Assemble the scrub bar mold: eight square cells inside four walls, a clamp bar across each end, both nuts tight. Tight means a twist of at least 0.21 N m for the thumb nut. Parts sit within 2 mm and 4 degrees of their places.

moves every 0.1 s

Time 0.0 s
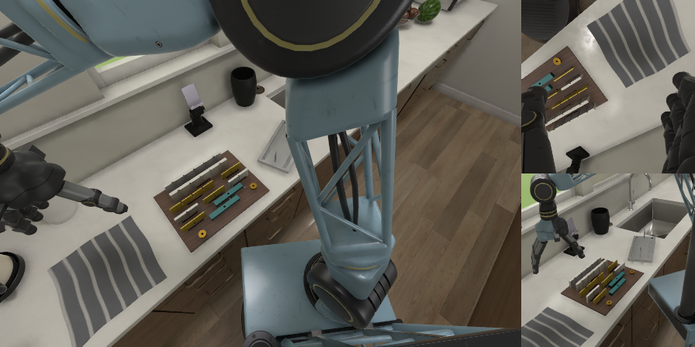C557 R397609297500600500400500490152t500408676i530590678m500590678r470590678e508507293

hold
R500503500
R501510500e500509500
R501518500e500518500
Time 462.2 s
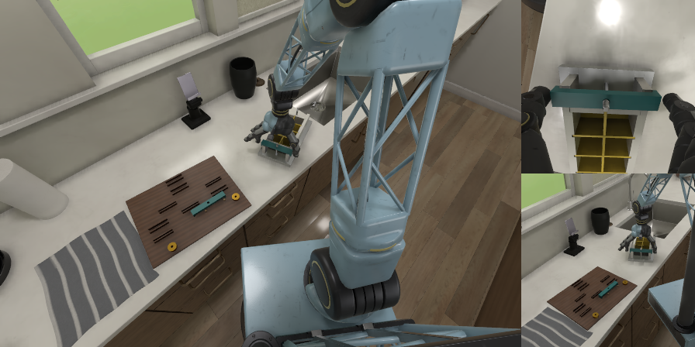C557 R519668394499600499410500544151t500412676i530624657m500586678r470623658e536511320

R500487499i500501499
R500480499r500501499
R499478498500499500500
R495480496500498500500
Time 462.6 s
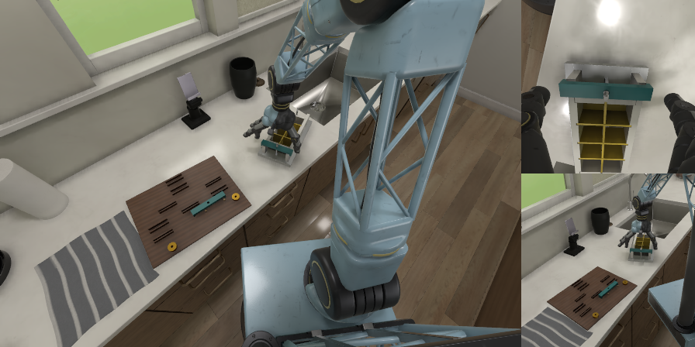C557 R519660393499600500410499543152t500411676i530624657m500587678r470623658e537508315

R486487487500493500500
R472494475500487500500r500502498
R459499463500481499500
R450500455500477499500
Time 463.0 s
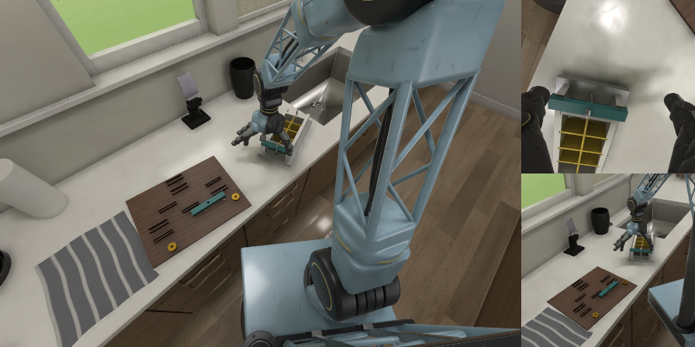C557 R506658382500600500403500524152t500411676i530625657m500587678r470623659e536506308

R445500451500474500500
R444500449500474500500
R444500450500474500500
R444500450499474500500
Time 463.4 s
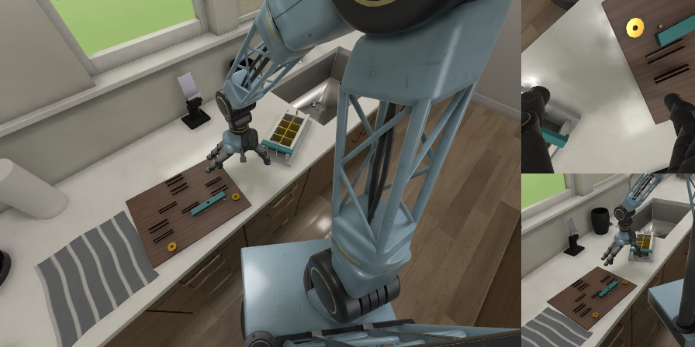C557 R483658362501600501401501487152t500411676i530625657m500587678r470623659e531503300

R444502450499474501500
R445506450499474501500
R448516452499476501500
R453530457499478501500
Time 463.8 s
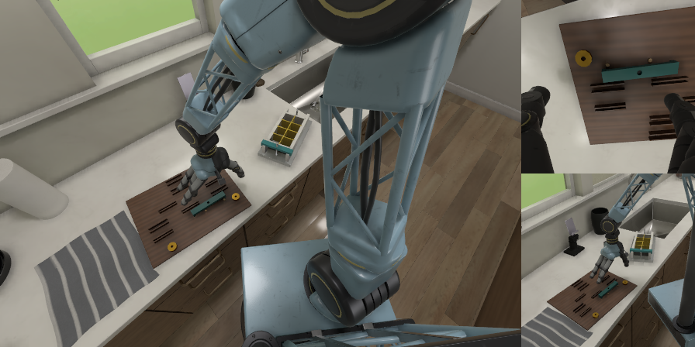C557 R461662343501600500412501453152t500411676i530625657m500587678r470623659e524504299

R464535468500483501500
R478528481500490501500
R490515491500496501500
hold
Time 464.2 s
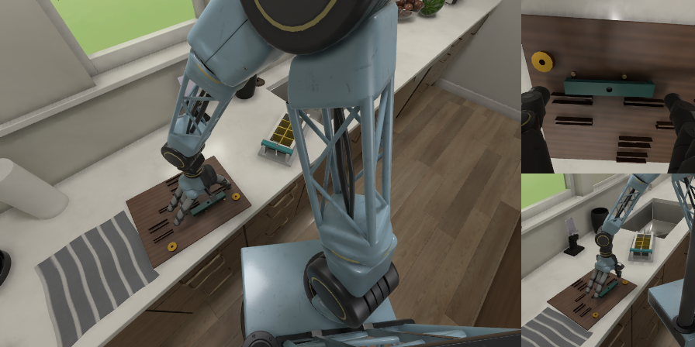C557 R453672336501600500419501442152t500411676i530625657m500587678r470623659e514509305

hold
hold
hold
R500500500
R500501500
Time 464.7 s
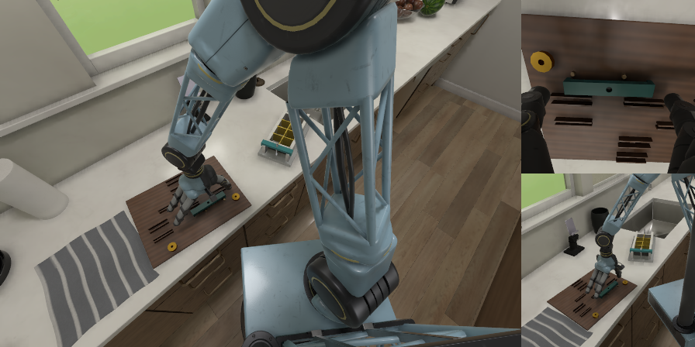C557 R453672336500600500418500442152t500411676i530625657m500587678r470623659e514509305

R499503500500499500500
R499507500500498500500
R499512500
R500516500
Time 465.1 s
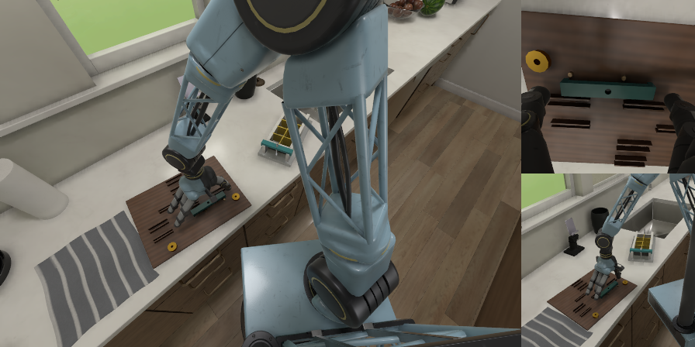C557 R453674336500600500419500441152t500411676i530625657m500587678r470623659e512510307

R501516500
R501514500
R500508500
hold
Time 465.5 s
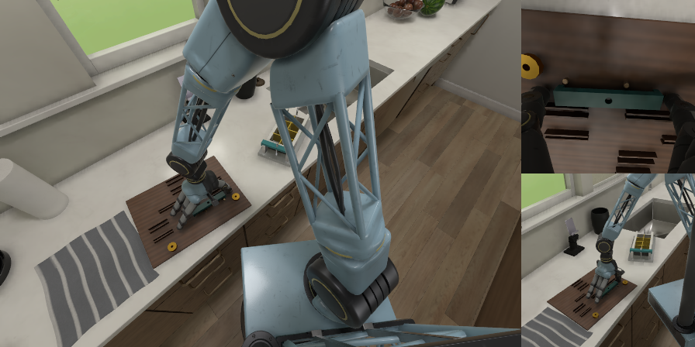C557 R453680336500600500419500441152t500411676i530625657m500587678r470623659e508512310

R500500500
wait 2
Rt500504500m500497500r500502498
Rt500505500m500495500
Rt500505500
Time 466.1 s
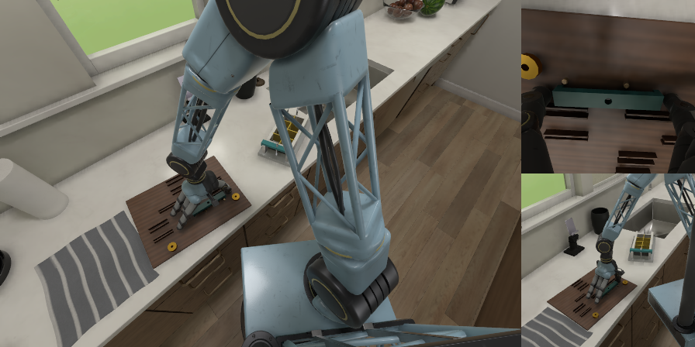C557 R453680336500600500419500441145t500415676i530625657m500583678r470622659e508512310

Rt500504500m500496500
Rt500503500m500496500
Rt500503500m500496500
Rt500503500m500496500
Rt500503500m500496500
Rt500504502i500499501m500492502r500502498
Rt500516504i500495505m500472504r500499501
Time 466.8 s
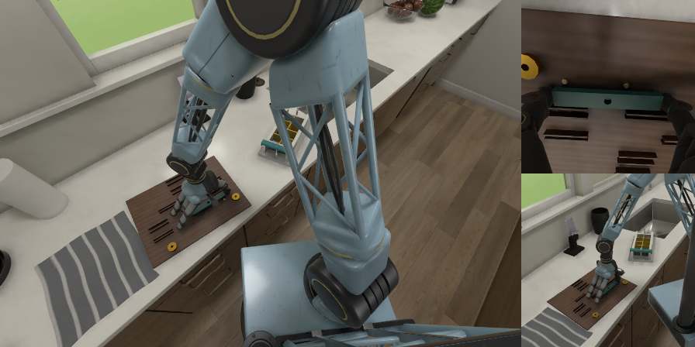C557 R453680336500600500419500441136t500419676i530624657m500578678r470621660e508512310

Rt500529504i500493506m500453501r500496504
Rt500533503i500493506m500447499r500493506
Rt500535502i500492506m500447498r500491507
Rt500534502i500492506r500492506
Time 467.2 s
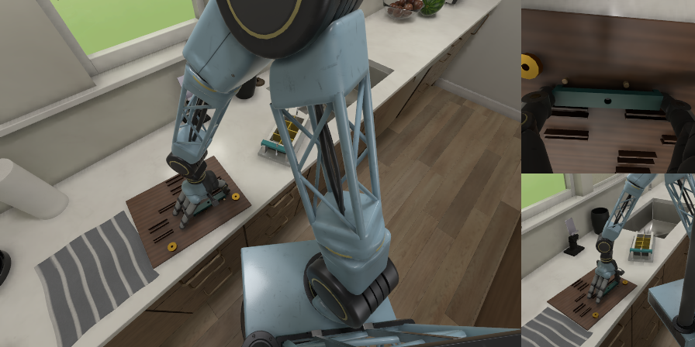C557 R453680336500600500419500441132t500421677i530616664m500576679r470614666e508512310

Ri500492506r500493505
Ri500492505m500446498
Ri500492505r500497502
R500499500i500493505r500497502
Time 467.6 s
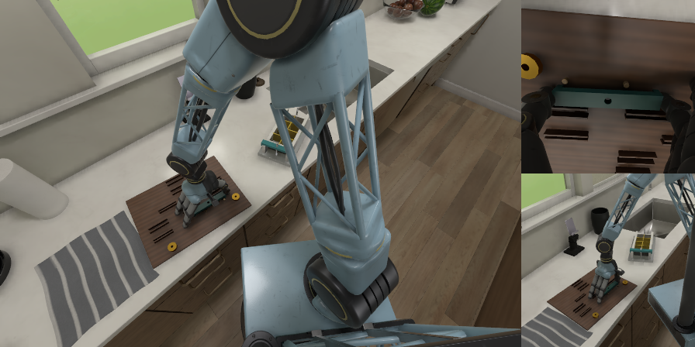C557 R453680336500600500419500441132t500421677i530606671m500576679r470609670e509512310

R500494500i500492504
R501485502i500495502
R507469508500502500500i500500499
R515454517500505500500i500497501
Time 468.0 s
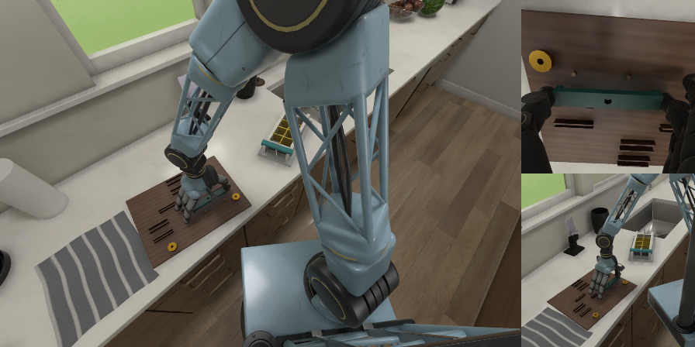C557 R455671338500600500418500442132t500421676i530601673m500576679r470607671e513510307

R526447531500509500500i500495502
R536450544499512500500
R542464553499514500500
R545480556500515500500e517497500
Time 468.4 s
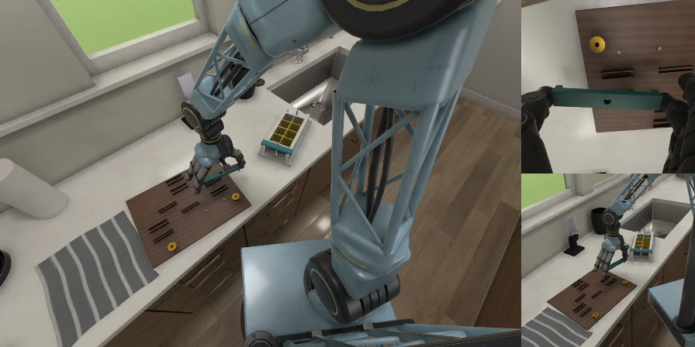C557 R469654355499600500410499457132t500420676i530596675m500575679r470607671e528503299

R546493557500515499500e509502510
R545498557500515499500
R546500557500516499500
R546500556501516499500
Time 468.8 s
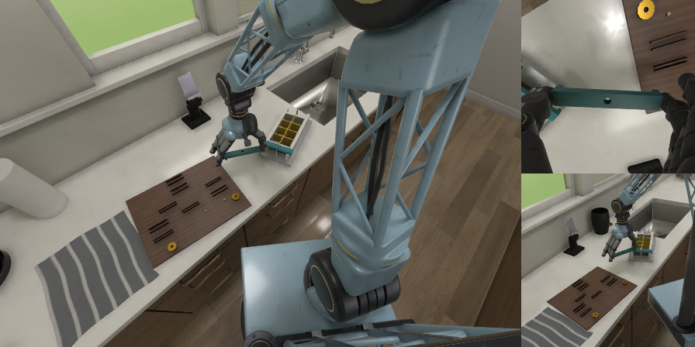C557 R488653378500600499403499477132t500421677i530596675m500576679r470607671e532505305

R545500556501515499500
R545500556501515500500
R545500556501515500500
R546500556501515500500
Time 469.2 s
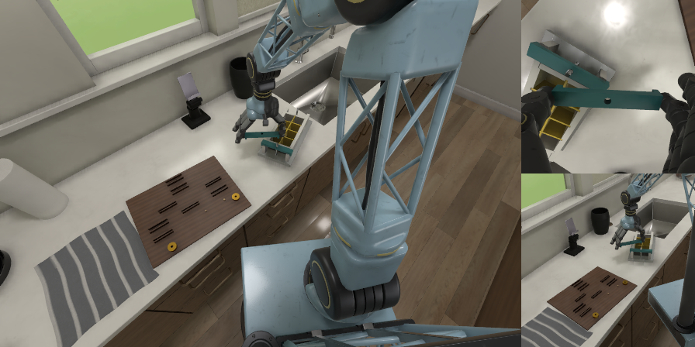C557 R506653400499600500400499498132t500421677i530596676m500576679r470606671e536508315

R545500556500515499500
R545501556500515499500
R545500556501515499500
R545500555501515500500
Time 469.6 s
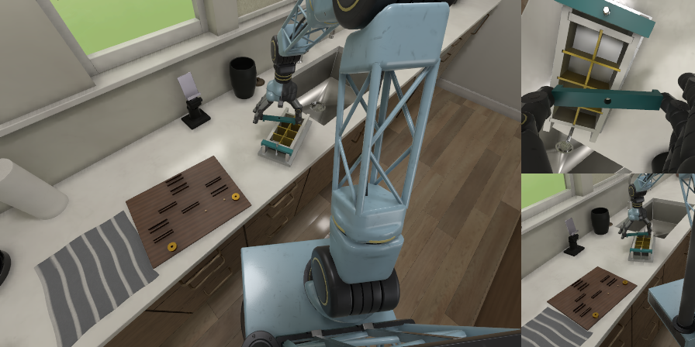C557 R525653423500600499402500520132t500421677i530596676m500576679r470606671e540515329

R545500555501515500500
R544502554501515500500
R539506549501513500500
R533511541501511500500
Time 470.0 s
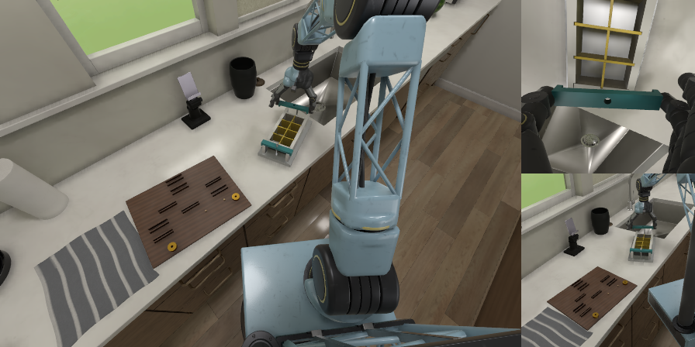C557 R542654443500600499408500539132t500421677i530596676m500576679r470606671e545525343

R522515527501507499500
R512514514501504499500
R502509504
R500503501
